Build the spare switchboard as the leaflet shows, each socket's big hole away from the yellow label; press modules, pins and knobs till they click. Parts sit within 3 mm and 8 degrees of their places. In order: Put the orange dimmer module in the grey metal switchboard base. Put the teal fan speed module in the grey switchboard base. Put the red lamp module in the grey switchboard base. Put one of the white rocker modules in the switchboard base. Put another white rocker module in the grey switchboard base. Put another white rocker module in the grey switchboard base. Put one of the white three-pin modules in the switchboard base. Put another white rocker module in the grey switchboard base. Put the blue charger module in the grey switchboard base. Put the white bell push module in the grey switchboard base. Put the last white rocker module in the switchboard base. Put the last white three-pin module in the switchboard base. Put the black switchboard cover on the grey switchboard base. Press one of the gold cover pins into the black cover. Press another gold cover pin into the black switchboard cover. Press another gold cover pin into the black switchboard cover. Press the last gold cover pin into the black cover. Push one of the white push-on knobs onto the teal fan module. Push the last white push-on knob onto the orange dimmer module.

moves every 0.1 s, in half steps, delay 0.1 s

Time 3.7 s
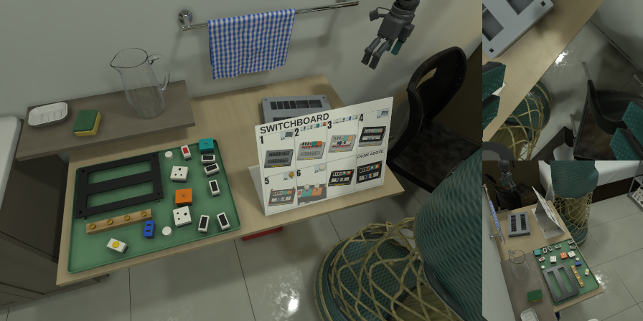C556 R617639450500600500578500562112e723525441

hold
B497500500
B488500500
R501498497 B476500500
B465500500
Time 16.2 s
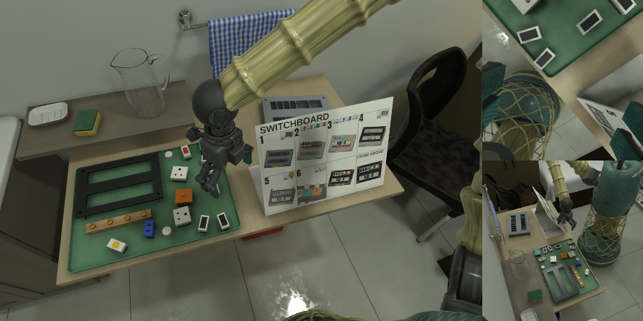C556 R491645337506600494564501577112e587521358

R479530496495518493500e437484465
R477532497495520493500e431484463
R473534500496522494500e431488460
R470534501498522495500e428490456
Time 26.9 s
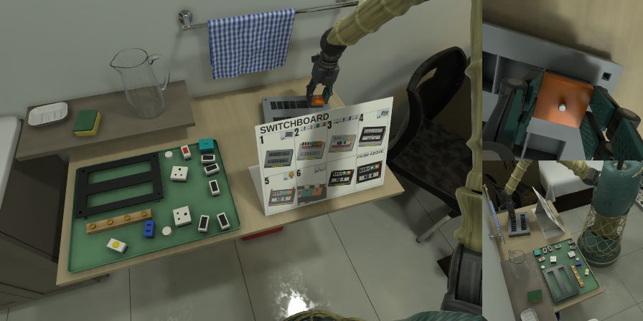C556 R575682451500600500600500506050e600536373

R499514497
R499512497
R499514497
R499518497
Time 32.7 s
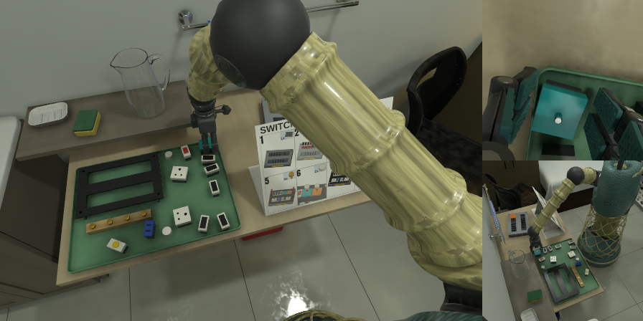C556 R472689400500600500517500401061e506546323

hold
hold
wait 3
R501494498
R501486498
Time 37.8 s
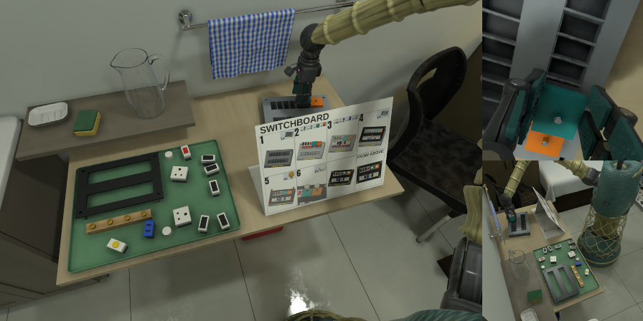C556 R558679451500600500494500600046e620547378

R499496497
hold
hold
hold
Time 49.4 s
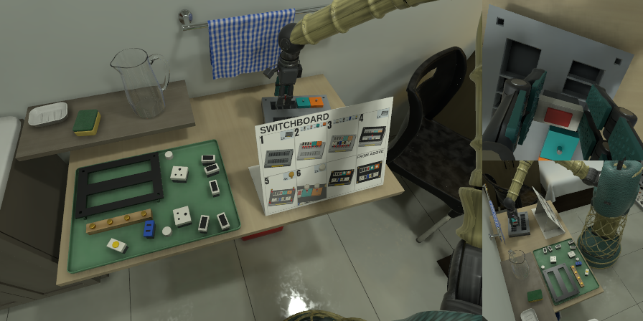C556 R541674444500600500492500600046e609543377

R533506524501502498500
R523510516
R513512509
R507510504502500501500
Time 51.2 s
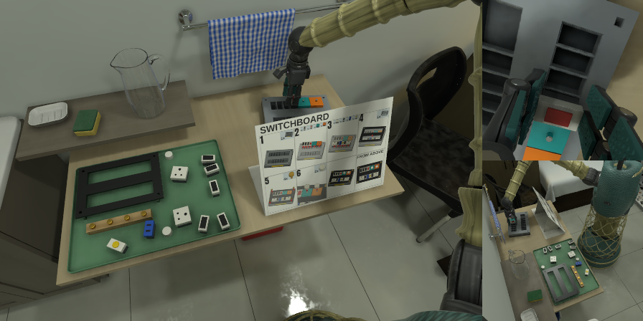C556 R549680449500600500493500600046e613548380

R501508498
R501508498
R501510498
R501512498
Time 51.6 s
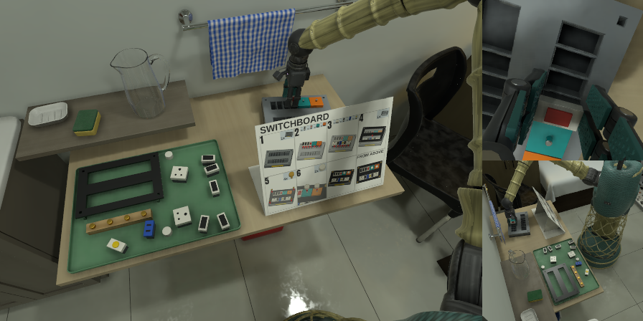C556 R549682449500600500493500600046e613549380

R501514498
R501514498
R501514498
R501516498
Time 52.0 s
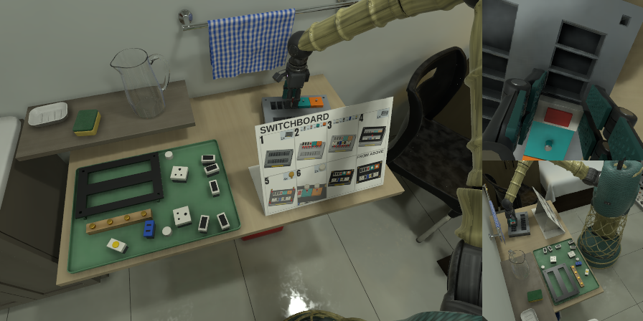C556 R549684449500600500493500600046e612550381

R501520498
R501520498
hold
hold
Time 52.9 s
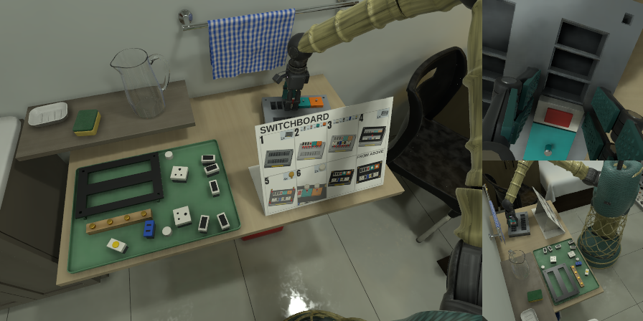C556 R549685449500600500494500600057e611550381

R498496499
R500492500
R499486497
R490472493500502500500
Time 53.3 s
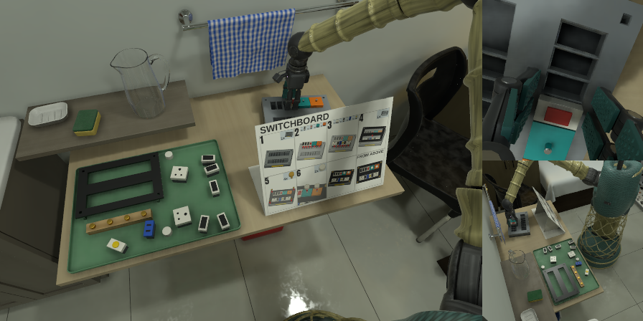C556 R549684449500600500494500600057e612550381

R480460487500508500503e493476487
R459460475501516498500e474470485
R440472458501524498500e451466482
R425492446500530500500
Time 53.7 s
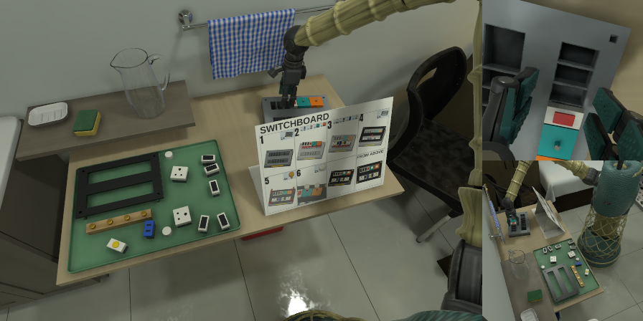C556 R542677445500600501503499600060e610545378

R417506439500534500500
R412510435498536499500
R409510433500534500500
R410508429500534500500
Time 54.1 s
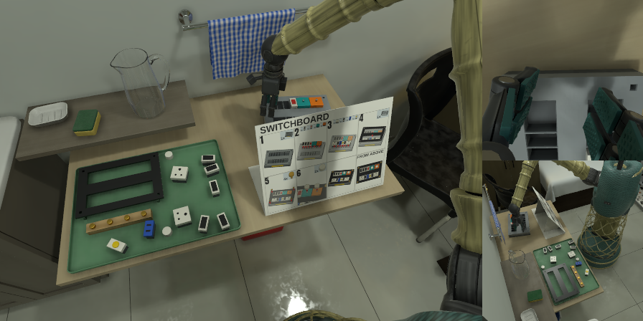C556 R524678432500600500528500596060e591539374

R413504428500534500500
R413500429499534502500
R414502427499534502500e419486461
R418500424500536500500e419486456
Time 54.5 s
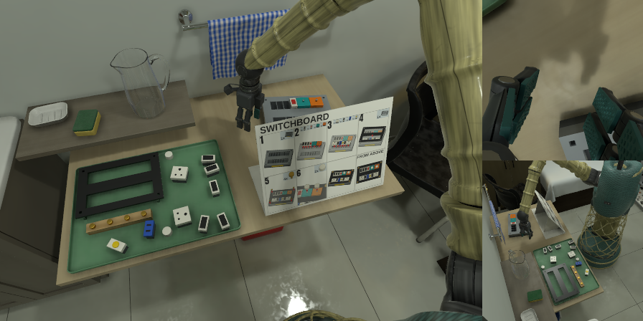C556 R505680417500600500552500585060e570534366

R420500419500536500500
R428496416500534500500
R436494411500534500500
R443490406499534502500
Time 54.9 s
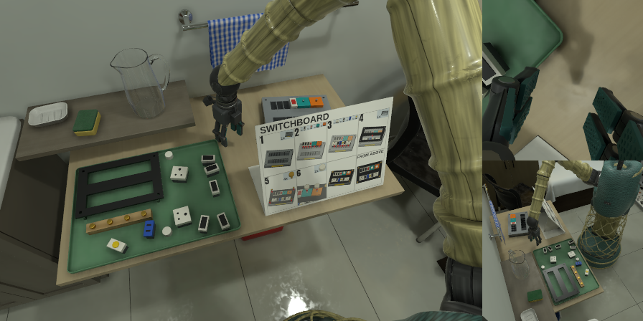C556 R488680399501600501573499568060e552530354

R451490403499534502500
R462492408500530500500
R471496416498526499500
R482504435498518499500
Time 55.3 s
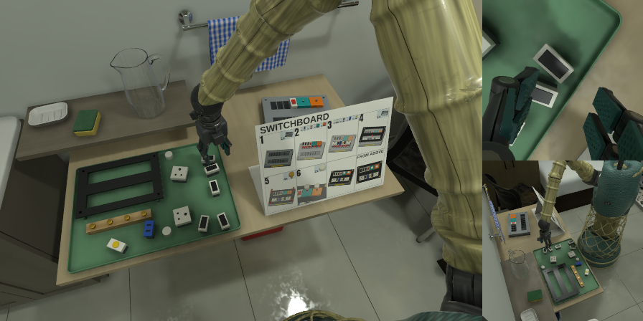C556 R478678378500600501587499549060e538525338

R491510457499512502500
R498510479
R499506493
hold
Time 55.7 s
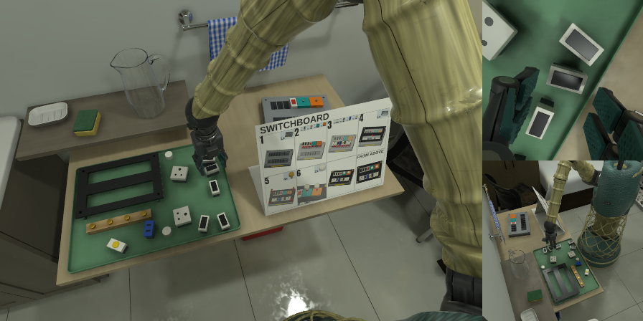C556 R476680370500600500591500542060e533523331

hold
hold
R500504500
R500510500
R503522499
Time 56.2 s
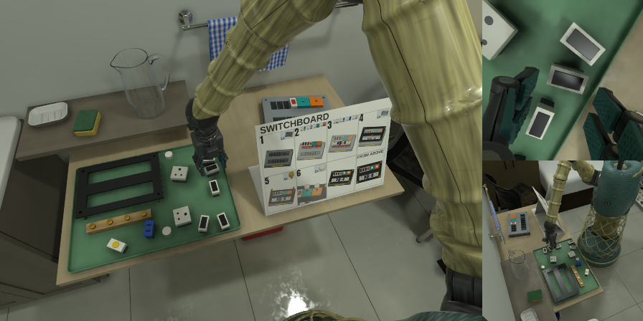C556 R476680370500600500591500542060e533524331

R503530499
R502532501
R500530500
R500520500
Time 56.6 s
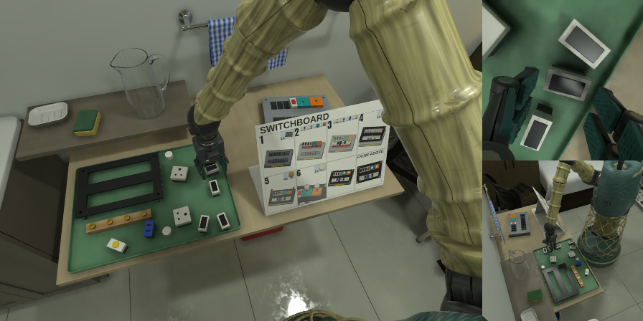C556 R476686370500600500591500542060e530527333

R500508500
hold
R501500498501500498474
hold
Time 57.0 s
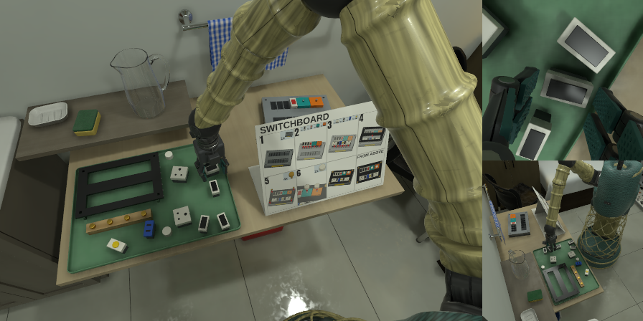C556 R476689370500600500591500542060e529529334

R498500499500500500500
R500500500
hold
hold
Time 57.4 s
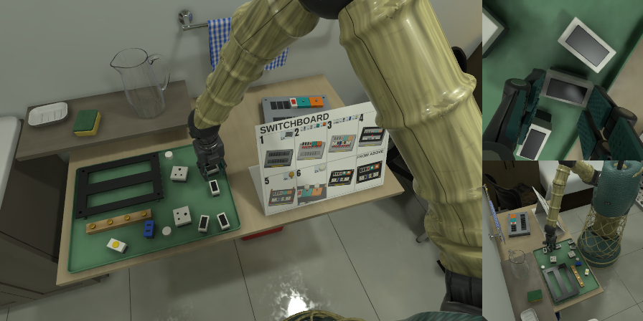C556 R476689370500600500591500542046e529529334

hold
R500496500
R500490500
R500478500500502500500
R502466501500506500500
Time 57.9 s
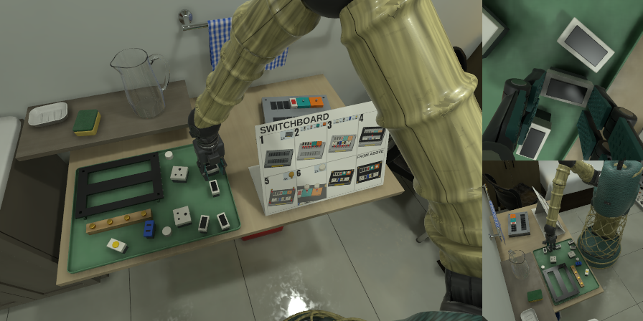C556 R476688370500600500591500542046e529529334

R509454509500514500500
R517452520500522500500e529472492
R526456533500532500500
R536462548498540499500
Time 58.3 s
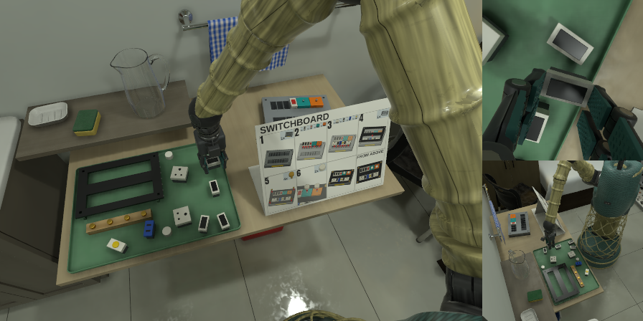C556 R478679372500600500595500532046e534523331

R547476562498550499500
R555492573501556498500
R561504578501556498500
R566508581501558498500
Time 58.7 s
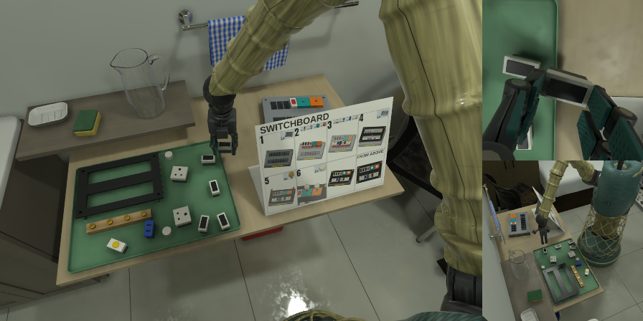C556 R488674386500600499600500497046e538521333

R568508582503558499500
R568506582503558499500
R568502582501558498500
R568500582501558498500e513518531
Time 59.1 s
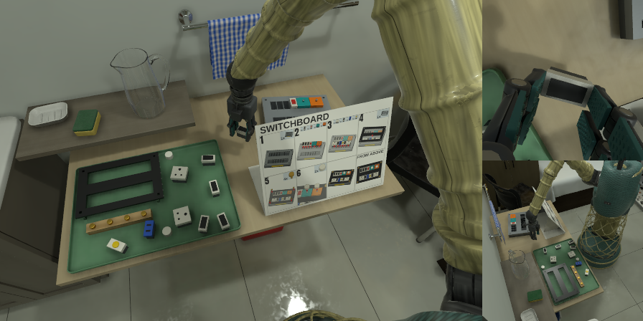C556 R503676404500600500589500454046e540524339

R568498582501558498500e515518532
R569498580503556499500e508520529
R568496578503556499500e504522527
R565496574503554499500e504522527
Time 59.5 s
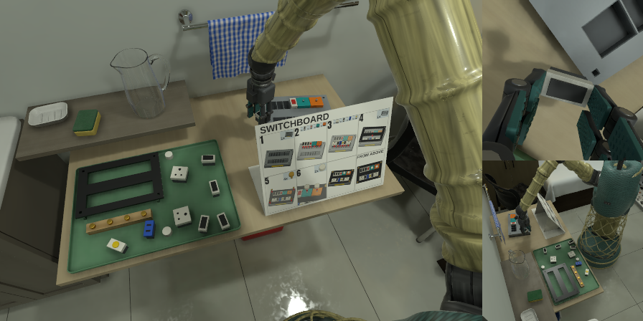C556 R518676422500600499561499421046e543528346

R563494570500550500500e504524527
R558494566500546500500e504524527
R551496558501540498500e503522524
R545498548501532498500
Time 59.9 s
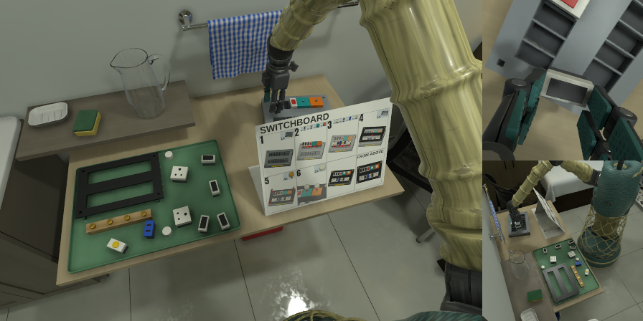C556 R531675438500600499526499404046e545533352

R537504537503522499500
R527508530502514501500
R520510522500508500500
R513510514501504498500
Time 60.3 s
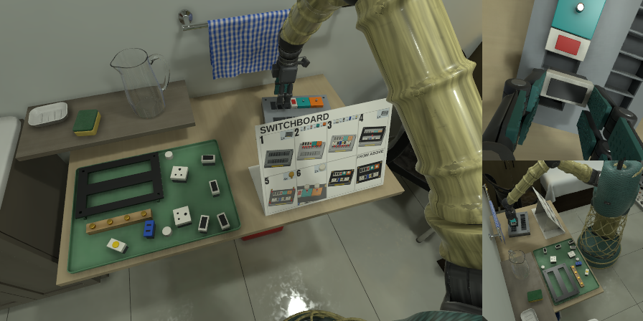C556 R540675447500600500508500400046e546537357

R506510505
R501508503
R500504500
hold
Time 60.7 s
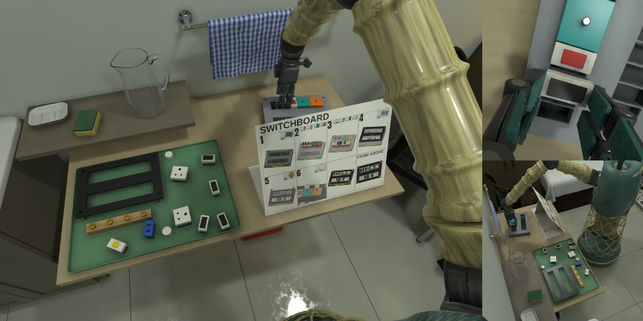C556 R542678449501600500506500400046e546540359

hold
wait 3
R501500498
R501504498
R501506498500498500500
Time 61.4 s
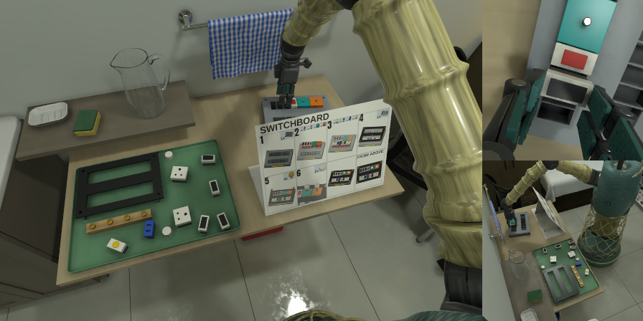C556 R542678449501600500506500400046e546540360

R501508498
R501508498
R500508500
R498508499
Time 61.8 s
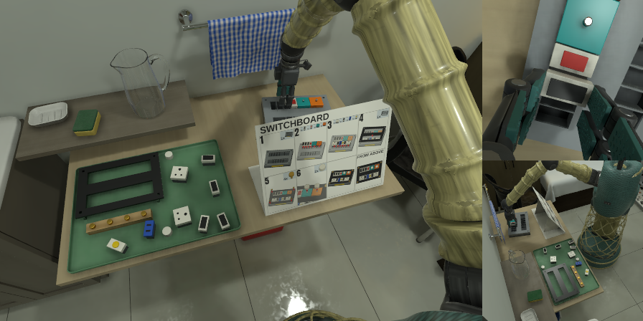C556 R542680449501600500507500400046e547541360

R501510498
R501510498
R500510500
R500512500
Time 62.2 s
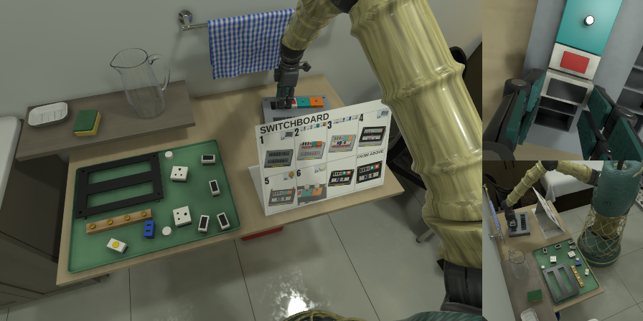C556 R542682449501600500507500400046e546542361

R500514500
R500514500
R500514500
R500516500
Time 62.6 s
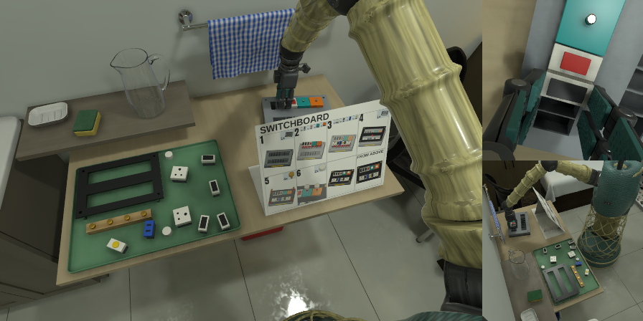C556 R542684449501600500507500400046e546543362

R500520500
R500520500
hold
hold
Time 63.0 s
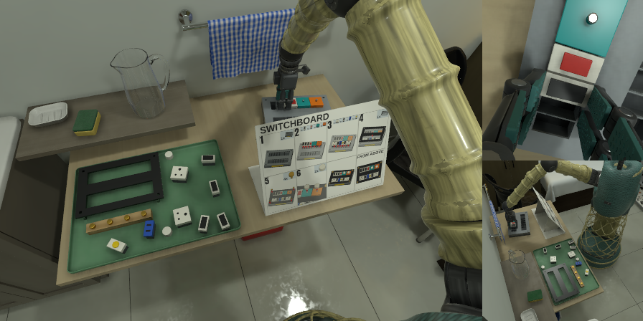C556 R542685449501600500507500400046e546544362

R500506500
R500502500499500502511
hold
R500500500
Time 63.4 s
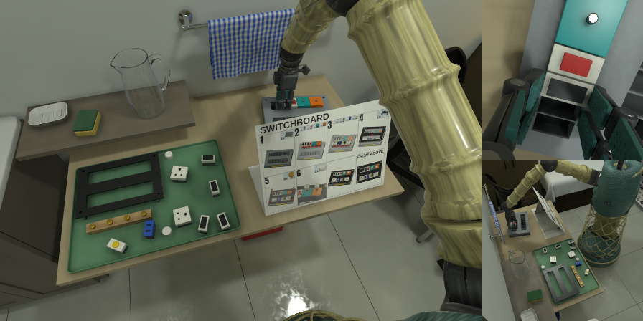C556 R542685449501600500507500400054e546544362

hold
hold
R499494497
R499486497
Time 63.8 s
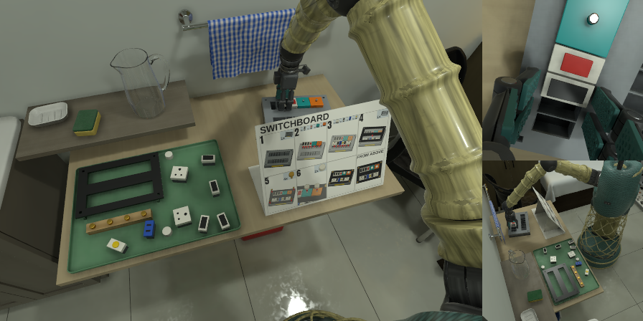C556 R542685449500600500507500400057e546544362

R495470493
R488454485500498500503
R474450467
R458454449501496498500
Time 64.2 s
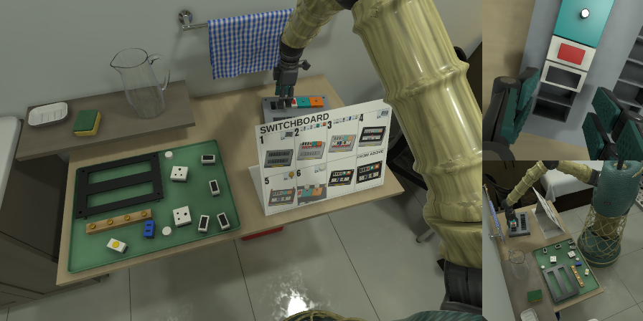C556 R540678447500600500508500400060e546540359

R443472435501494498500
R434488423500492500500
R432500418498492499500
R428504416498492499500
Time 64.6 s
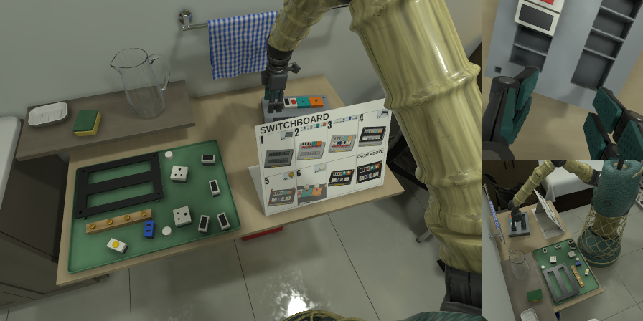C556 R527673432500600501513501401060e540532347

R428506416500492500500
R428504416499492502500
R428504416499492502500
R430506417498492499500
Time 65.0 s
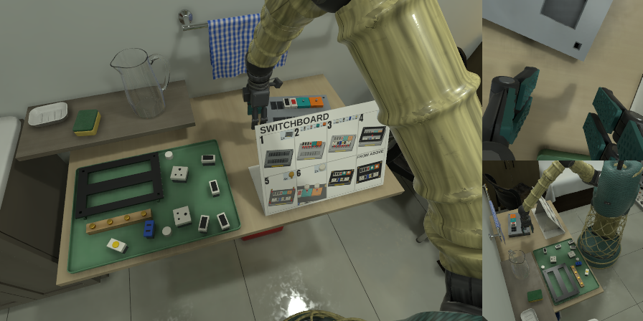C556 R512674413500600501519501402060e531528335

R431508415498494499500
R431508415499494502500
R435510413499492502500
R439510413500492500500
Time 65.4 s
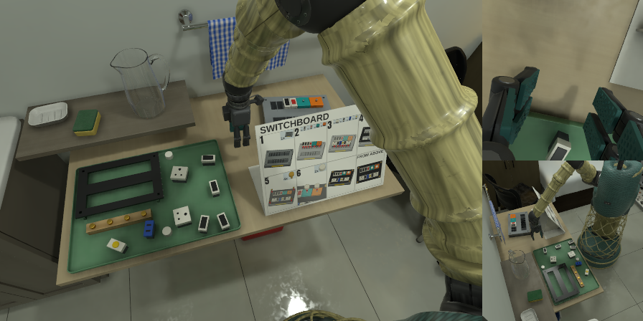C556 R497676395500600501524500403060e522527322

R448508408500492500500
R460506403499492502500
R478500399499492502500
R491498394497492501500e504472444
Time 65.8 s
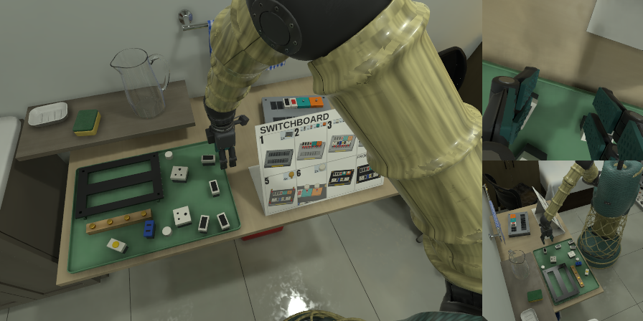C556 R486678374500600501530501405060e516525309

R499492392498494499500e512468441
R506490388498494499500e514466438
R509488390500492500500e517468437
R511490395497492501500e518470439
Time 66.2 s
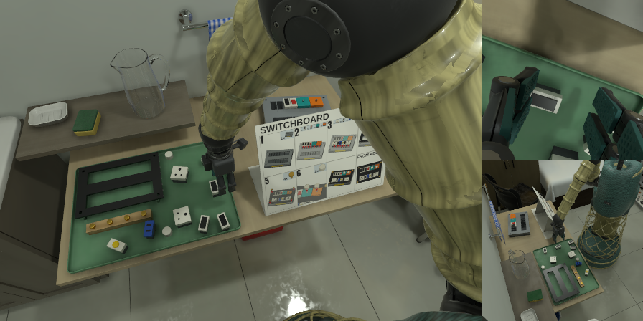C556 R487677350500600501535501406060e518519295

R513498405497494501500e517476457
R512508421498494499500e521480486
R509516444498496499500e512492504
R506520467
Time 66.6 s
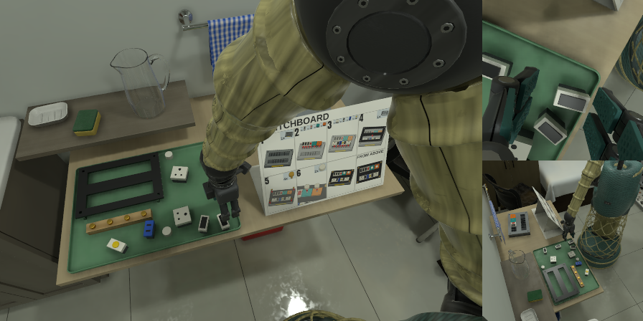C556 R489677331500600501539501408060e522513285

R501516485
R500508496
R500502500500498500500
hold
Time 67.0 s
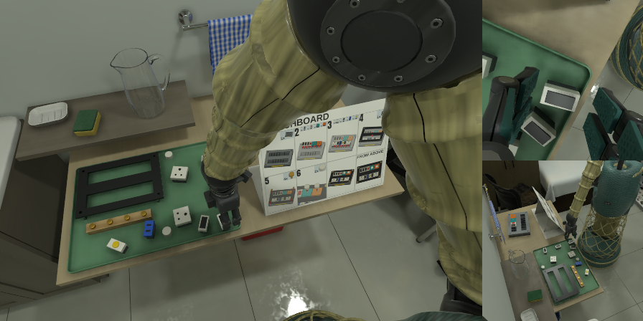C556 R490680328500600500540500408060e521514286

hold
R501506498
R500512500
R500522500
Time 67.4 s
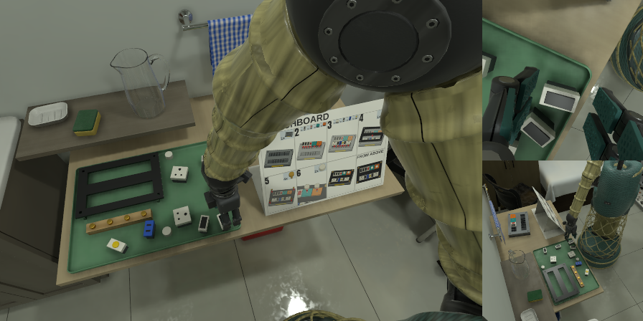C556 R490681328500600500540500408060e521514287

R500530500
R500532500
R498528499
R499520497
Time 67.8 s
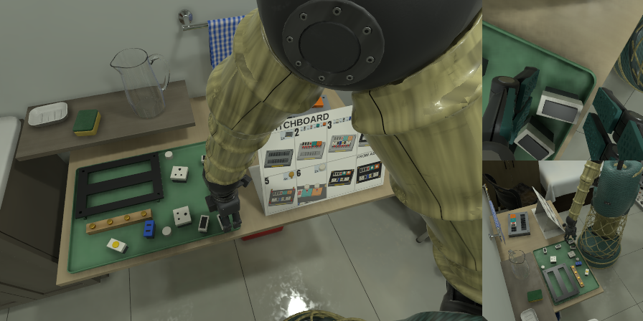C556 R490687328500600500540500408060e518518291

R501510498
hold
hold
R500500500500500500474
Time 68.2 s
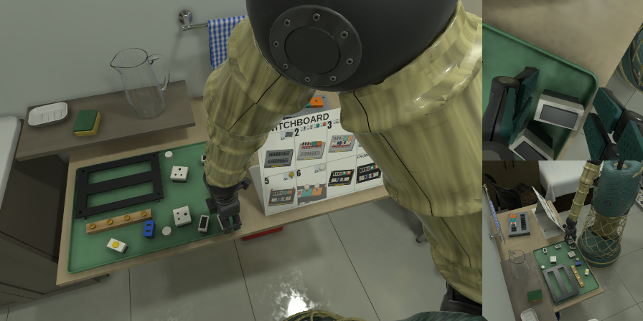C556 R490689328500600500540500408060e516520293

hold
hold
hold
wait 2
R500496500
